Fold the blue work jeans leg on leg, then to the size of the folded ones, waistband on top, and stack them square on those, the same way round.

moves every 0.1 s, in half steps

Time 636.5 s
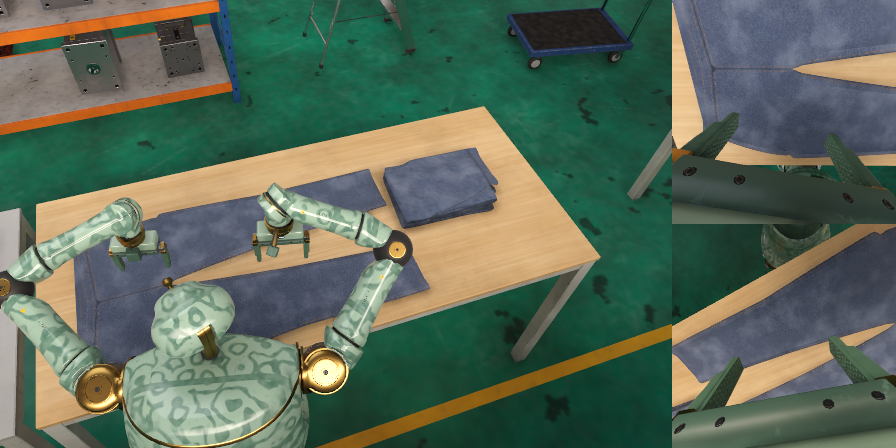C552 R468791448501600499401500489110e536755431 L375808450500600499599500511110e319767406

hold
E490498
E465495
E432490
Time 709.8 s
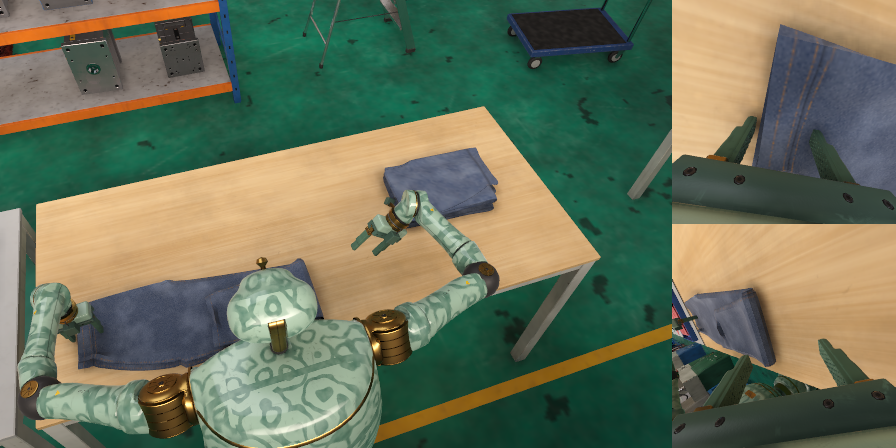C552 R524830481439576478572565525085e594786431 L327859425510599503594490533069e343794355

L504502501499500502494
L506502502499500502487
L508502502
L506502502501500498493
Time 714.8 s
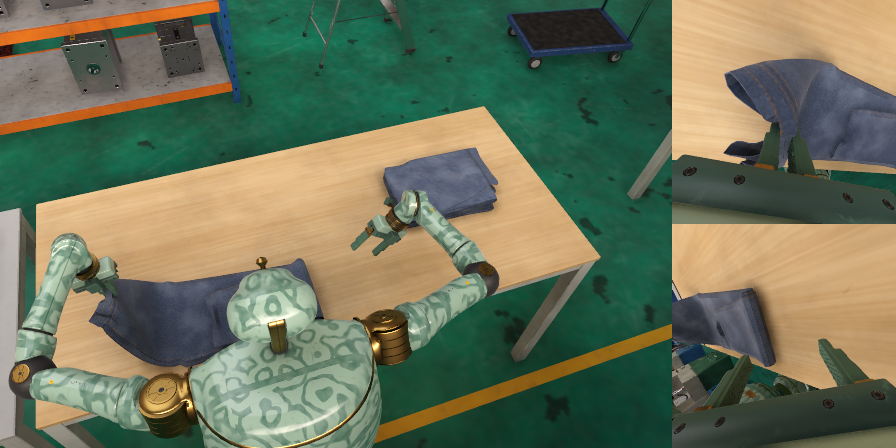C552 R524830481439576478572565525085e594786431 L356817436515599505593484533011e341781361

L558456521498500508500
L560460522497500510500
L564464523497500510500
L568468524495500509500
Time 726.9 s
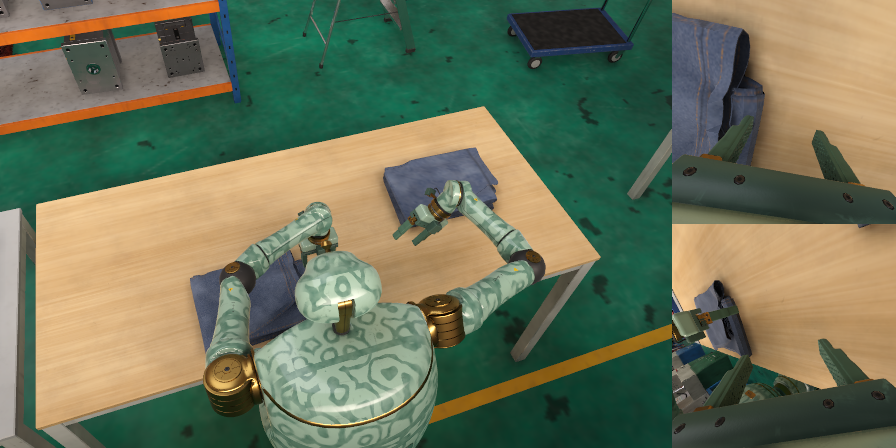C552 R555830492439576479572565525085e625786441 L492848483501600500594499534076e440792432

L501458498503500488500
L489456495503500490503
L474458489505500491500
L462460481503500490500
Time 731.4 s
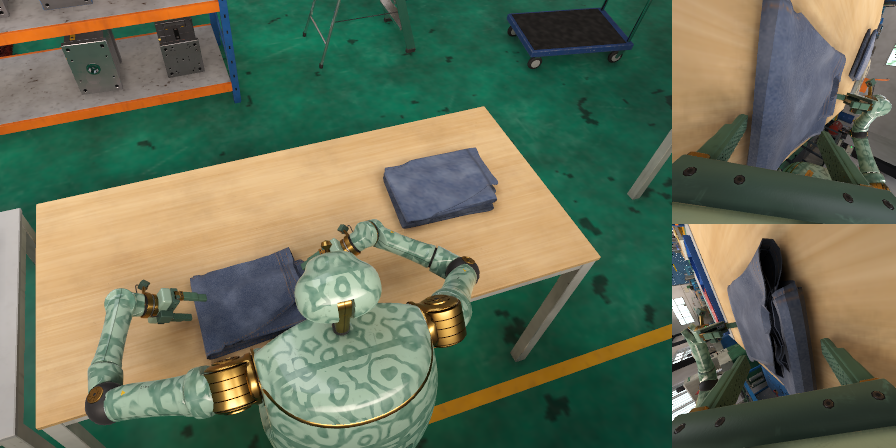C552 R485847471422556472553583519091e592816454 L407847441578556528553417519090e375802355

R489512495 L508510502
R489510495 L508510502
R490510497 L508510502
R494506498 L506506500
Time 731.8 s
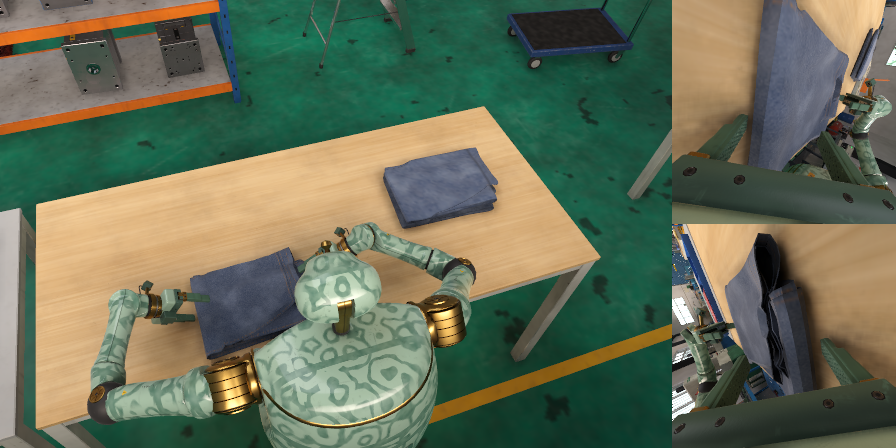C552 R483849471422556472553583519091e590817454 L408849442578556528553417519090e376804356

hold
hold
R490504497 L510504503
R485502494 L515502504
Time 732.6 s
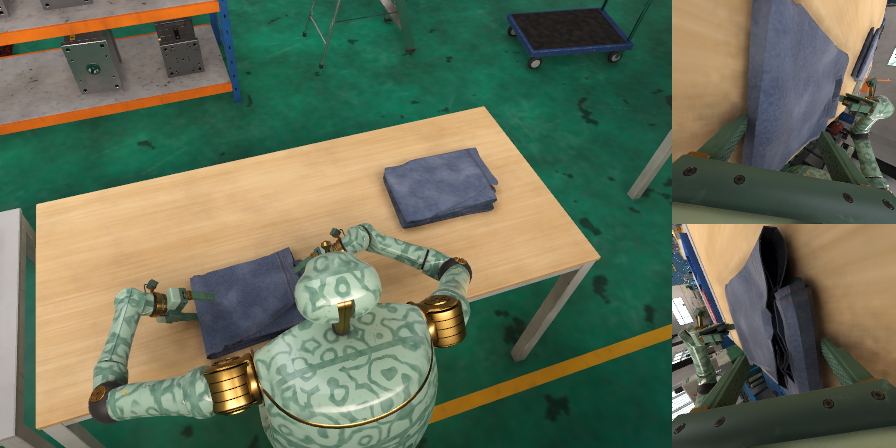C552 R479849469422556472553583518091e588818455 L412849443578556528553417519090e376805357

R487498494497500512500 L513496504505500489500
R485498494497500512500 L512496503505500489503
R485498494497500512500 L511496505503500488500
R487496494497500512503 L513498506503500488500
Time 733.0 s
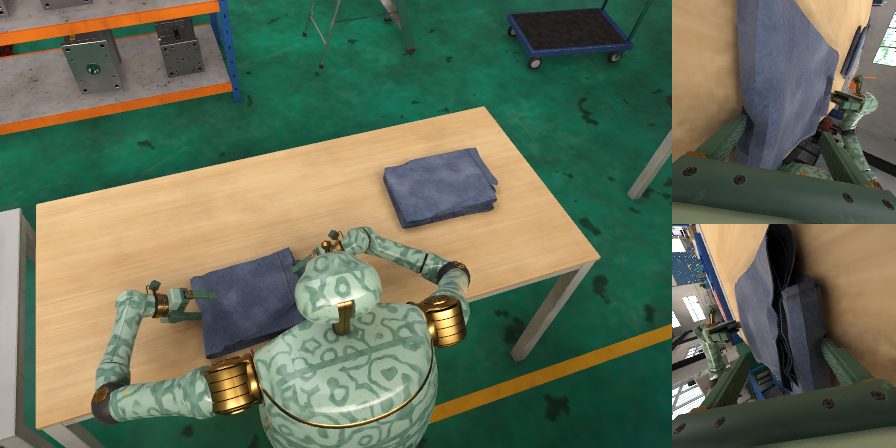C552 R476848468418550471547587516091e587821453 L414848444582549529546413517093e377807357

R488496497497500512503 L513498504505500491500
R488500497497500512500 L510498503505500491500
L506500502
hold
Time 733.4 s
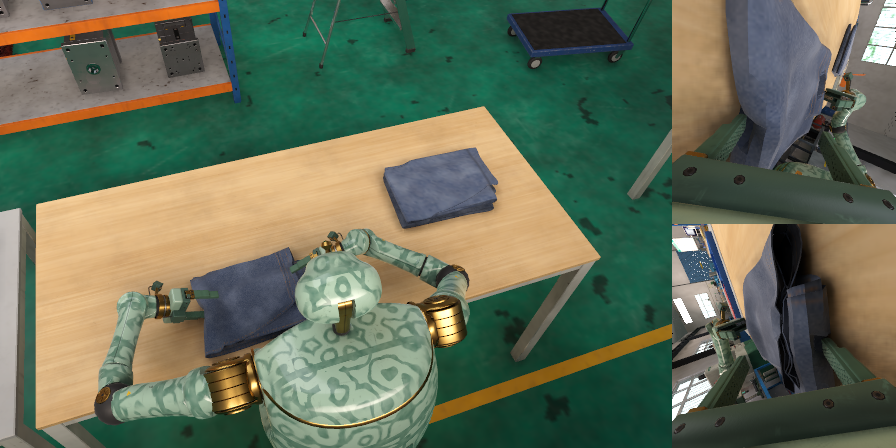C552 R475847468416544470542590515094e586823452 L416847444584544530542410515093e378808357

hold
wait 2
R497506497499500504488 L502506501500500500489
R501510498499500504476 L502510501499500502477
R502514501 L500514500497500503500
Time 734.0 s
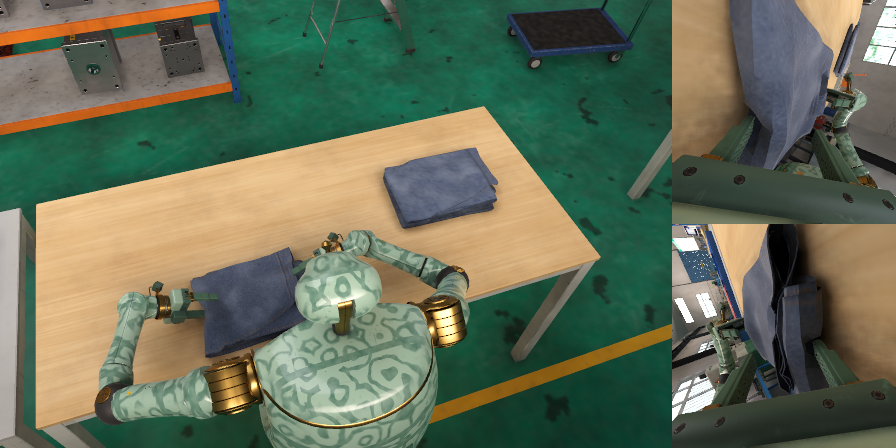C552 R475849468415544469541590515070e586823451 L416848444584545530543411515070e378809357

R506510502499500504488 L498512499498500506488
R508510502 L496512499498500506500
R508508502499500502490 L497510497498500506490
R506504502 L494510498
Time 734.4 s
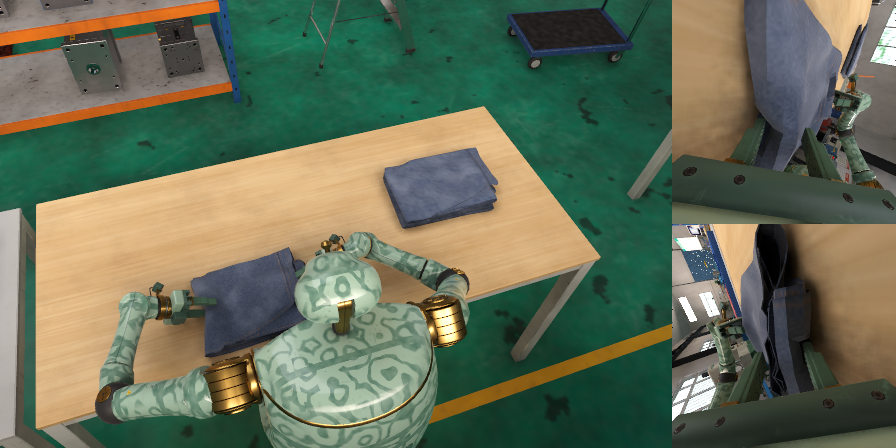C552 R477851469415542469539591514048e587824450 L415851444582549529547413516048e378809357

R504500501500500500490 L497510497500500500491
R504500501 L497508497
R504500501500500500492 L496508499500500500490
R504498501 L496506499500500500490
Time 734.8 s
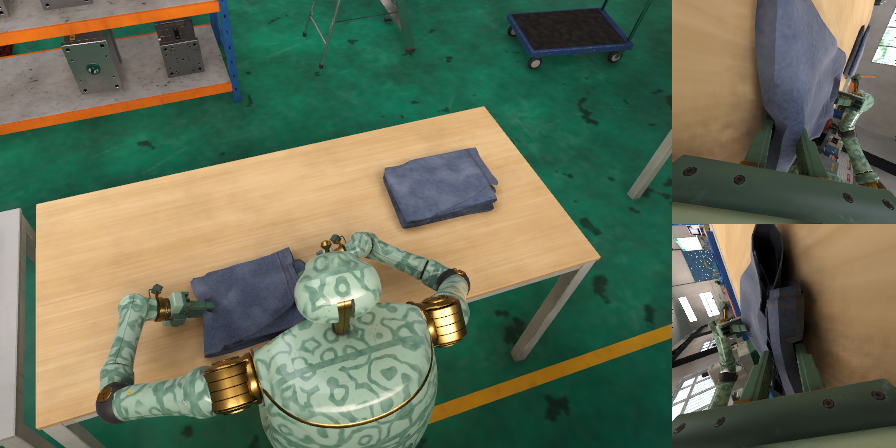C552 R478851469415542469540591514030e587824450 L414853444582549529547413516029e379809358

R504498501499500502492 L497502497500500500493
R504498499 L497500497
R504500499500502500492 L497500497500500500490
R504500501 L495500496500500500490
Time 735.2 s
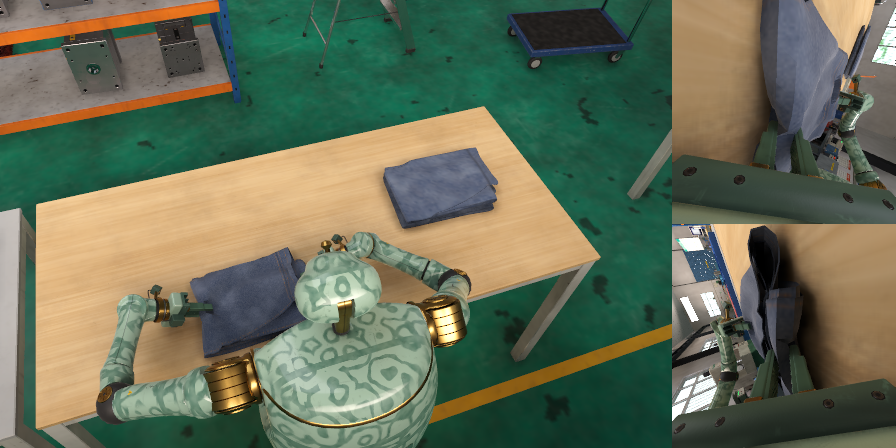C552 R478851469414541470539591514015e588824450 L413854444582549529546413517017e379809358

R504500501500500500492 L494500498499500502492
R504498501500498500492 L496500499499500502492
R504498501500500500494 L497500497500500500493
R502498501500500500494 L497500497500500500493
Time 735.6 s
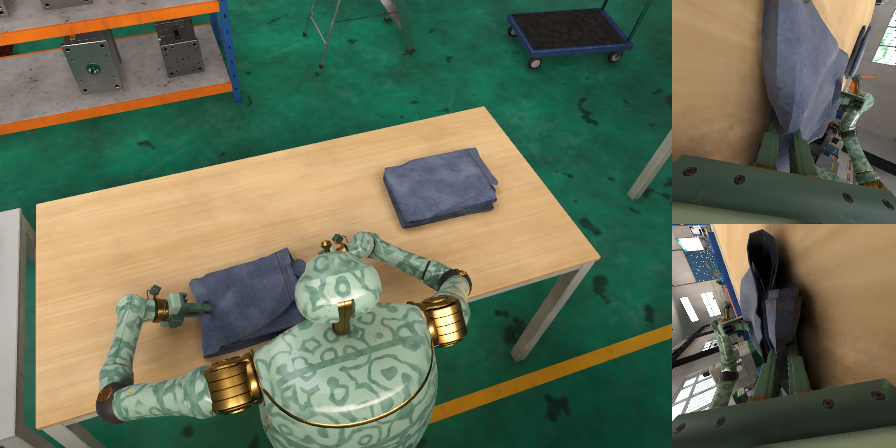C552 R479851469414541469539591514011e588824450 L413854443582550529547413517014e378809358

R502500501500500500495 L498500499500500500493
L498500499
hold
hold
R502498499
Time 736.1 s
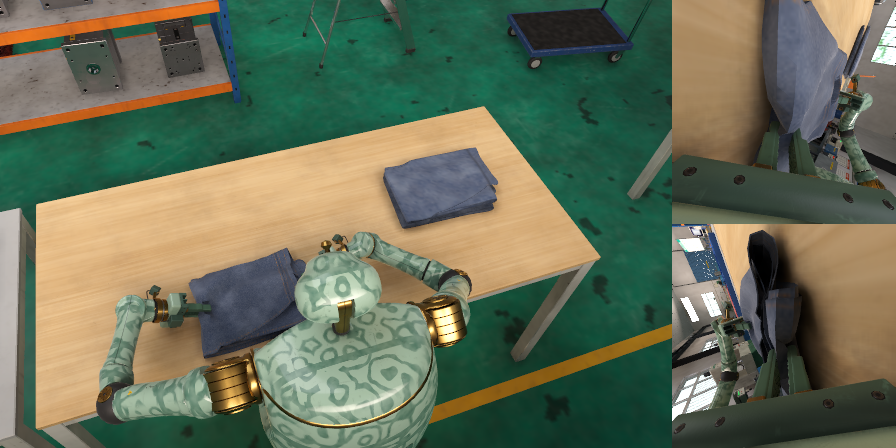C552 R479852469414541469539591513011e588824449 L412854443582549529546413517013e379809358

hold
hold
R502498501
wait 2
R502494501 L499494498
R504488501501500498500 L497486497
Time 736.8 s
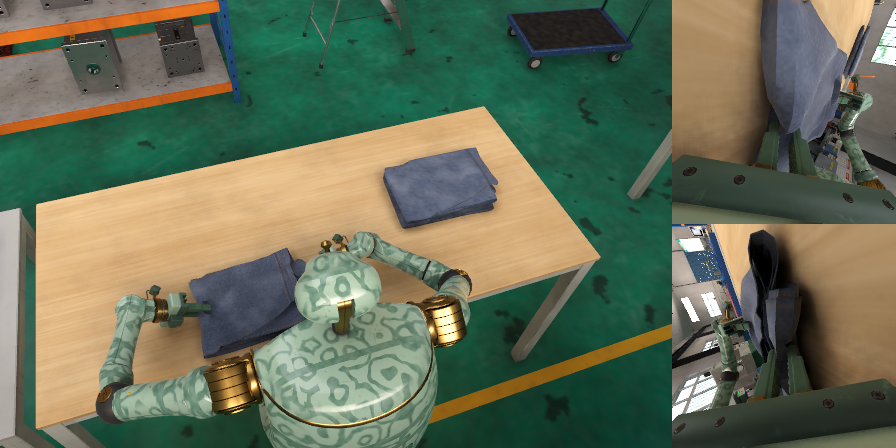C552 R479851469414541469539591513011e589824449 L412853443582549529546413517013e378809357

R504478501 L496474499
R504472501502500499500 L496466499502500501500
R506468502 L494460498502500499500
R506464502501500498500 L494458498501500498495
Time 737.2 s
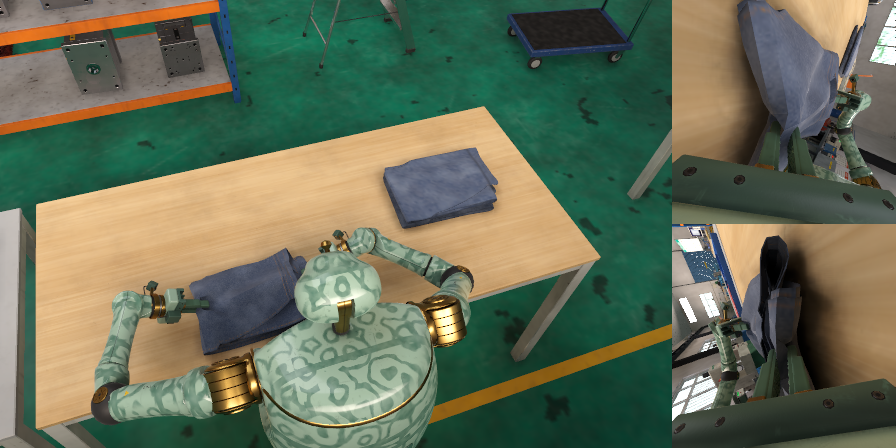C552 R479845469415542470540591514011e590822451 L412846443583548529546412516011e377806356

R506460502 L495456496501500498495
R508460502501500498500 L495456496501500498495
R508458502 L492454498
R508458502 L492454498
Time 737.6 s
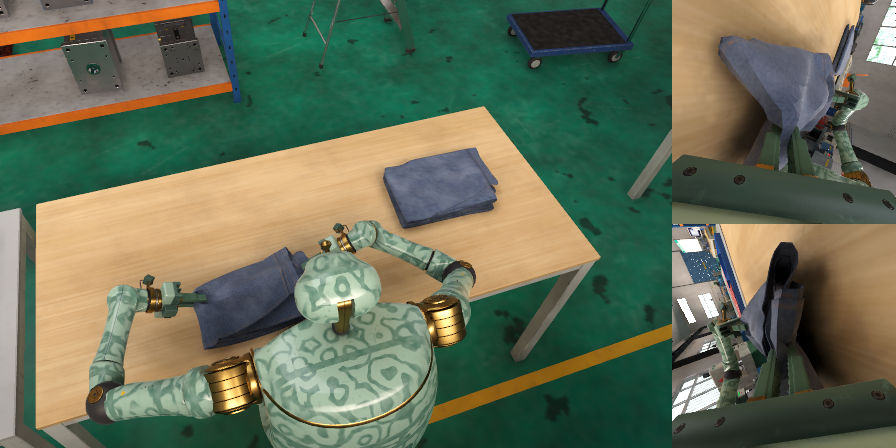C552 R479837469415543470541590514011e591819453 L412837443583547529544412516010e376803355

R508458502 L493456496502500501500
R508458502 L493456496502500499500
R510462503 L493462496
R510468503 L492470498
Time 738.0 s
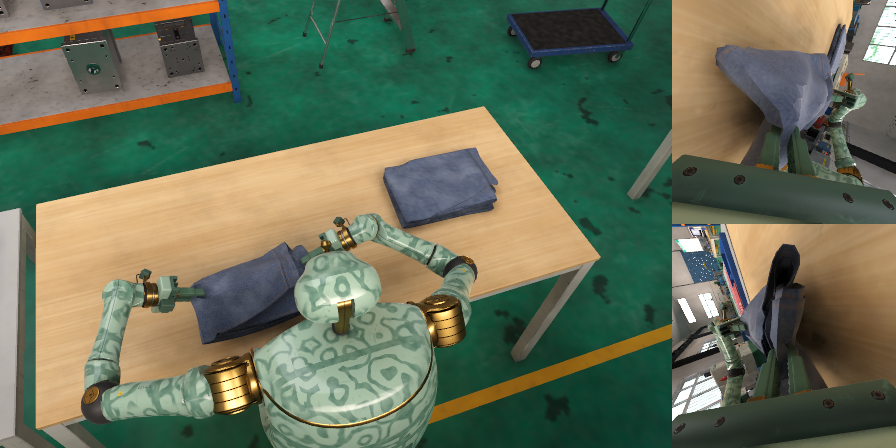C552 R479830469415543470541590514011e591816455 L412830443584546529543411515010e374799355

R508480502 L492480498
hold
L493494496
hold
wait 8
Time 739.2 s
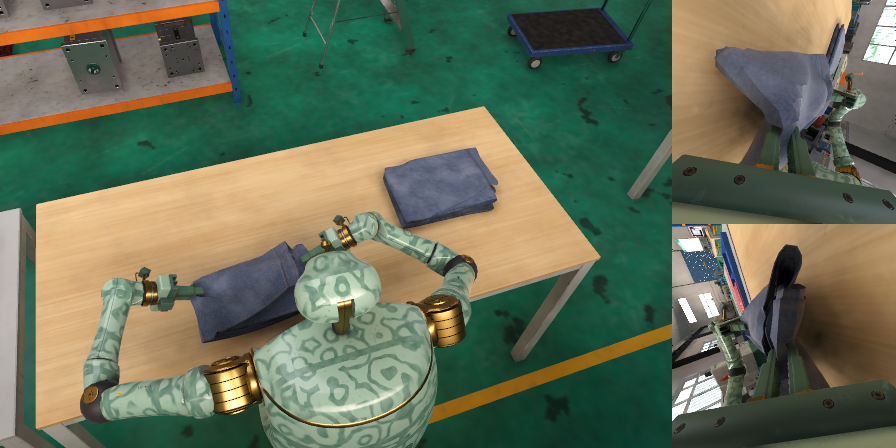C552 R479828469415543470541590514011e591815456 L412828443584546529543411515010e374799355

R510488503 L492486498
R509478505 L494478498
R509468507 L494468500
R509464507 L495464503
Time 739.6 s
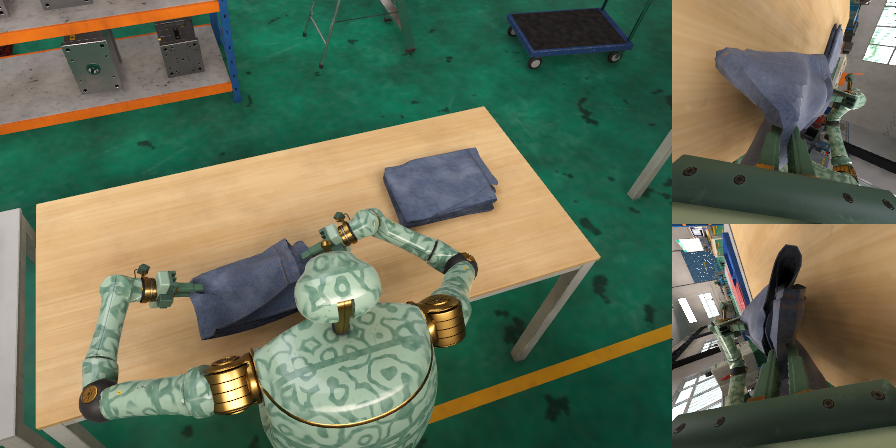C552 R480825470415543470541590514011e591814457 L412825443584546529543411515010e374798355

R508462508 L496462507
R509462513 L497462510
R509466513 L501466513
R508470515 L503472513500498500500
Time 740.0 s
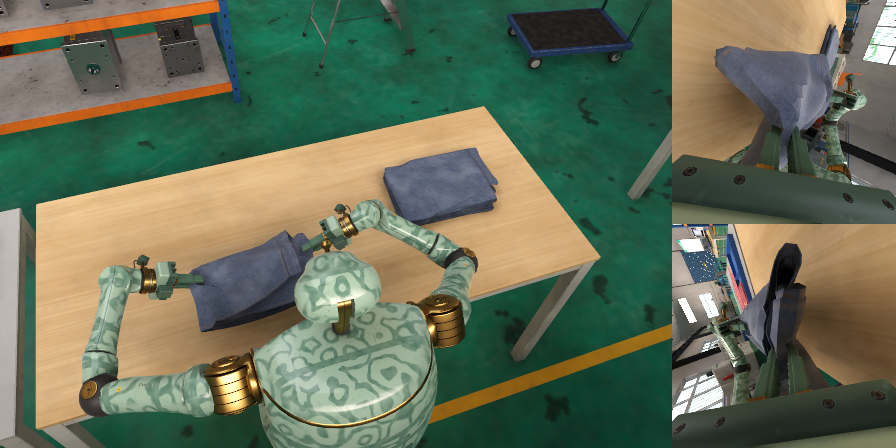C552 R480818472415543470541590514011e591810459 L412818446584546529543411515010e373797358

R508476515 L502476515
R508480517 L503480518
R509482521 L507484521
R512484524 L508484523
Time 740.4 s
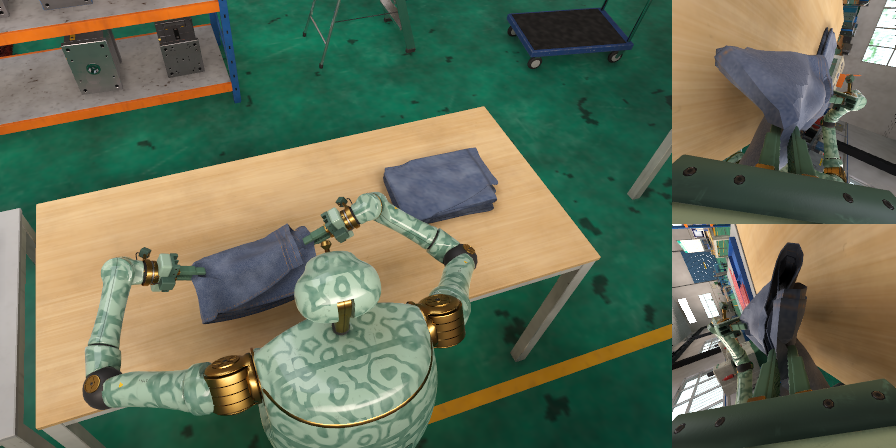C552 R481814477415543470541590514011e590808460 L414814451584546529543411516010e374797362

R515486527 L511484528
R519486530 L512484532
R519486535 L514486537
R522486539 L515488542
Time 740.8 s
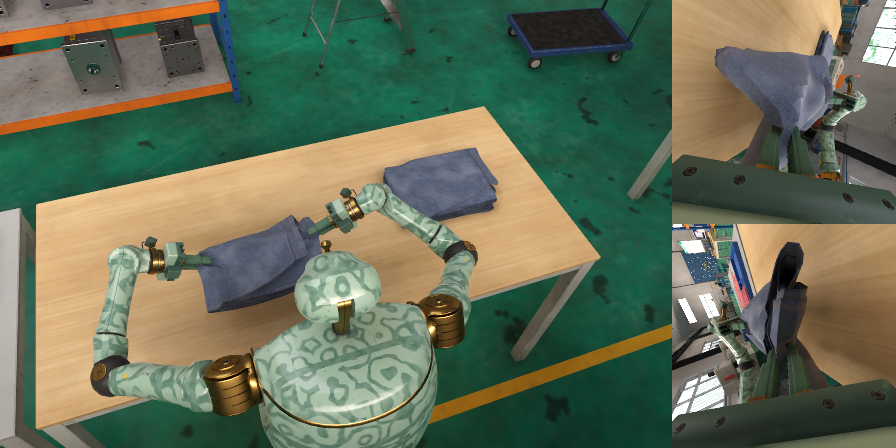C552 R484812484415543470541590514011e590806461 L417812459584546529544411516010e375799370

R523488544 L517488544
R524488546 L518488547
R528488549 L519488549
R529490552 L520488554
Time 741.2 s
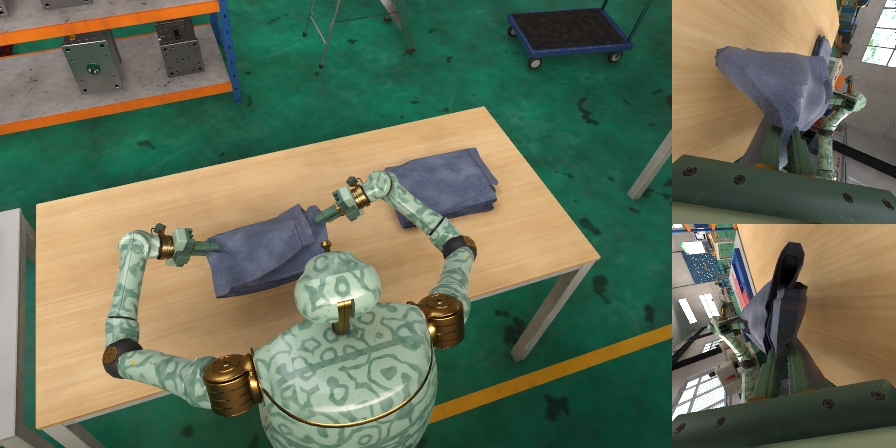C552 R489810494415543470541590514011e589802463 L422810470584546529544411515010e379800381

R530490556 L522490556
R533492559 L523492558
R534494557 L523492558
R532492555 L522494556
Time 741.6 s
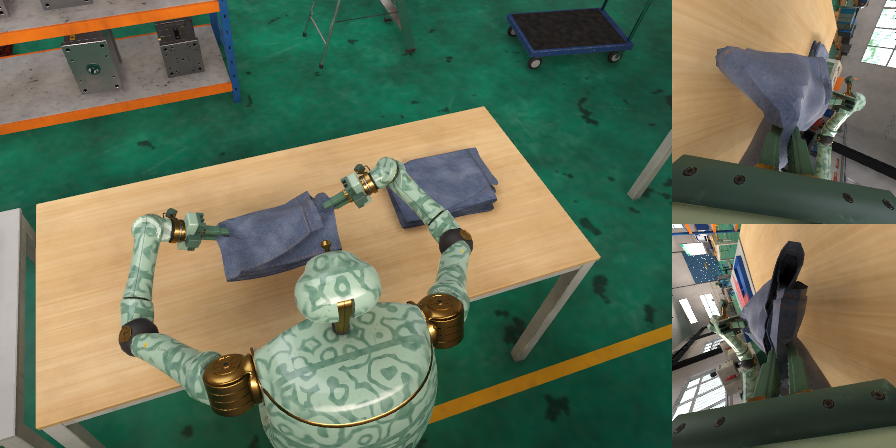C552 R495810507415543470541590514011e586798466 L428810483584546529544411515010e385800394

R528492547 L518494547
R523494538 L513494535
R515494519 L505494518
hold
